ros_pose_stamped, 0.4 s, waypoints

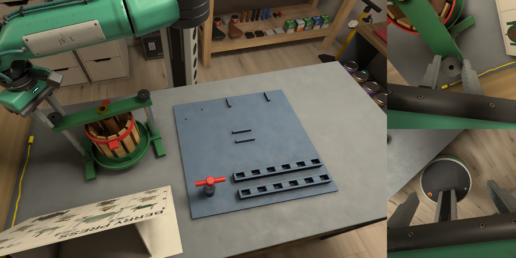R 402 -135 331, 0 0 -100, 0 -100 0, 110. L 705 -28 239, 0 1 -100, 100 -7 0, 32. Base. Camera 923 426 684, -53 -18 -83, -30 95 -2
right_pose: {position: {x: 0.4015, y: -0.1353, z: 0.3305}, orientation: {x: 1.000, y: 0.000, z: -0.001, w: 0.001}}
right_gripper: {position: 0.1100}
left_pose: {position: {x: 0.7048, y: -0.0285, z: 0.2394}, orientation: {x: -0.730, y: -0.683, z: -0.004, w: 0.001}}
left_gripper: {position: 0.0325}
base: {forward: 0.0000, left: 0.0000, turn_left: 0.000}

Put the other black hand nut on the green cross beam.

right_pose: {position: {x: 0.4017, y: -0.1362, z: 0.3301}, orientation: {x: 1.000, y: 0.000, z: -0.001, w: 0.000}}
left_pose: {position: {x: 0.7044, y: -0.0311, z: 0.2372}, orientation: {x: -0.959, y: -0.284, z: 0.002, w: 0.001}}
left_gripper: {position: 0.0244}
base: {forward: 0.0001, left: -0.0001, turn_left: -0.001}
